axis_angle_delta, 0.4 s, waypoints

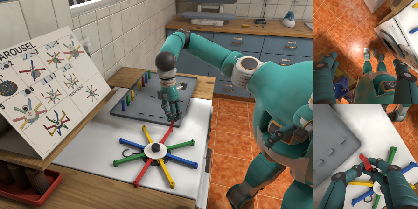R 396 -308 75, -6 11 -99, -5 99 12, 0, tips 0 -7 144, 12 12 147, -12 -1 142. L 346 136 206, 0 0 -100, 0 -100 0, 126, tips 0 75 145, 12 -74 147, -12 -74 147. Base. Camera 807 272 589, -43 -73 -54, -86 51 -1

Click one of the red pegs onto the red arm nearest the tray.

right position: -0.2 -1.0 -1.1; rotation: 0.74 0.00 -0.68 2.3; gripper: 0.0; thumb: 0.0 1.8 -1.0; index: 0.0 -2.6 -1.3; middle: 0.0 -0.9 -0.5
left position: 0.0 0.0 0.0
base: 0.0 0.0 0.0
